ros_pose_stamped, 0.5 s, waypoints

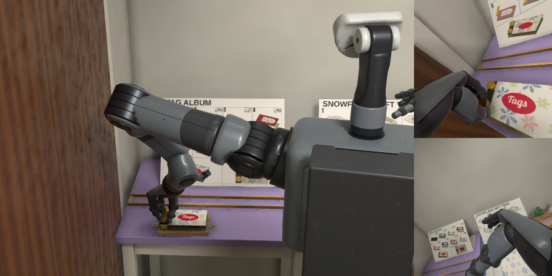R 490 -92 1213, 12 86 -50, 99 -15 -1, 96, tips 17 -13 122, 29 106 123, 6 107 125, -18 107 121. L 389 532 849, -1 1 -100, -53 -85 0, 16, tips 17 -31 123, 25 -63 124, 6 -64 124, -14 -43 56. Base. Camera -1015 39 1787, 88 23 -42, 24 -97 -1
right_pose: {position: {x: 0.4896, y: -0.0922, z: 1.2126}, orientation: {x: -0.657, y: -0.565, z: -0.375, w: 0.328}}
right_gripper: {position: 0.0960}
right_thumb: {thumb_x: 0.0168, thumb_y: -0.0127, thumb_z: 0.1219}
right_index: {index_x: 0.0291, index_y: 0.1060, index_z: 0.1235}
right_middle: {middle_x: 0.0056, middle_y: 0.1070, middle_z: 0.1246}
right_ring: {ring_x: -0.0180, ring_y: 0.1068, ring_z: 0.1211}
left_pose: {position: {x: 0.3893, y: 0.5318, z: 0.8494}, orientation: {x: -0.961, y: 0.275, z: 0.005, w: 0.002}}
left_gripper: {position: 0.0163}
left_thumb: {thumb_x: 0.0170, thumb_y: -0.0307, thumb_z: 0.1230}
left_index: {index_x: 0.0250, index_y: -0.0631, index_z: 0.1243}
left_middle: {middle_x: 0.0056, middle_y: -0.0639, middle_z: 0.1242}
left_ring: {ring_x: -0.0136, ring_y: -0.0432, ring_z: 0.0564}
base: {forward: 0.0000, left: 0.0000, turn_left: 0.000}

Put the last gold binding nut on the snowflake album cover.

right_pose: {position: {x: 0.4898, y: -0.0922, z: 1.2125}, orientation: {x: -0.658, y: -0.565, z: -0.375, w: 0.328}}
left_pose: {position: {x: 0.3872, y: 0.5317, z: 0.8493}, orientation: {x: -0.891, y: 0.453, z: 0.002, w: -0.002}}
left_gripper: {position: 0.0015}
left_thumb: {thumb_x: 0.0178, thumb_y: -0.0404, thumb_z: 0.1203}
left_index: {index_x: 0.0249, index_y: -0.0584, index_z: 0.1230}
left_middle: {middle_x: 0.0056, middle_y: -0.0572, middle_z: 0.1213}
left_ring: {ring_x: -0.0135, ring_y: -0.0433, ring_z: 0.0564}
